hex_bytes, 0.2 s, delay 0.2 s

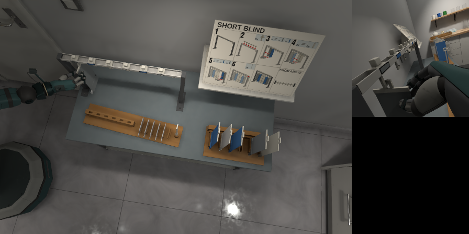R -443 1038 504, 33 48 81, 94 -10 -33, 16, tips 15 31 124, 22 62 125, 4 62 125. Base. Camera 1316, 1 96 27, 100 -1 0

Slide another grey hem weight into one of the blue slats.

7627FF7297E97DD801D57800800800800800800800800800800800800
